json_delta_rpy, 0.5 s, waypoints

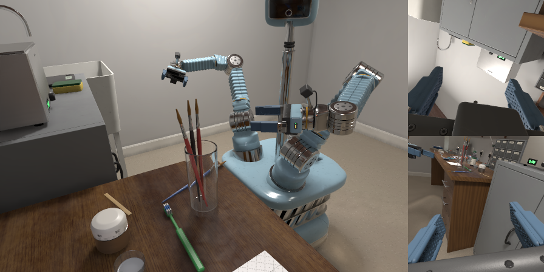R 373 -313 95, 42 90 -7, 85 -37 37, 94. L 337 286 94, 72 -69 -7, 69 72 -7, 94. Camera 789 877 391, -38 -82 -43, -89 44 -5

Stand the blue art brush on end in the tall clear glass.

{"right": {"position": {"x": 0.2, "y": 0.0, "z": 42.0}}, "left": {"position": {"x": 0.3, "y": 0.2, "z": 42.3}}}
